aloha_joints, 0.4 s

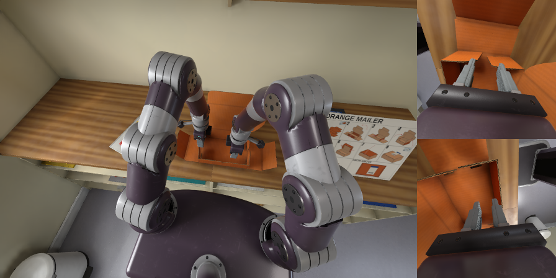R joints -27 26 23 107 1 23 -66, 377 -29 110, 1 1 -100, -100 -3 -1, 26. L joints -8 39 10 111 -1 19 -80, 428 136 86, 2 0 -100, 100 1 2, 49. Torso joints 763. Base. Head 12 58. Camera 7 14 785, 52 11 -84, 21 -98 0
[-0.148, 0.672, 0.168, 1.944, -0.022, 0.336, -1.396, 0.52, -0.463, 0.453, 0.400, 1.875, 0.018, 0.399, -1.156, 0.28, 0.763, 0.000, 0.000, 0.000, 0.207, 1.006]

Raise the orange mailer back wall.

[-0.145, 0.692, 0.170, 1.930, -0.013, 0.339, -1.404, 0.53, -0.243, 0.536, 0.381, 1.777, 0.004, 0.438, -1.369, 0.99, 0.763, 0.000, 0.000, 0.000, 0.207, 1.006]
